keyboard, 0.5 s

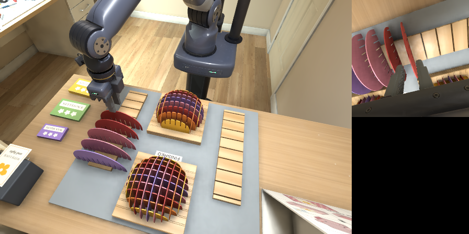R -188 463 397, 0 100 -1, 25 1 97, 24. Base. Camera 1441, 2 80 60, 100 -2 0

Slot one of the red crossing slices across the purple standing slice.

> f15
